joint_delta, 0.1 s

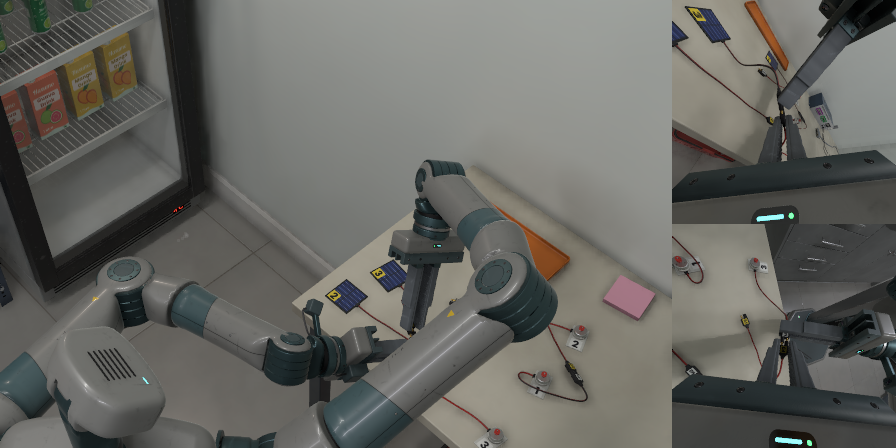R joints -28 131 15 97 141 -99 -13, 415 -461 107, -53 13 -84, -36 86 37, 16. L joints 81 -23 -86 104 -157 65 141, 375 -468 84, 35 -86 -37, -13 -44 89, 8. Torso joints 523. Camera -532 -294 1451, 66 -2 -75, 1 -100 3

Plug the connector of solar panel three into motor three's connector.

R505495495509496499503484 L502499500499499506500492
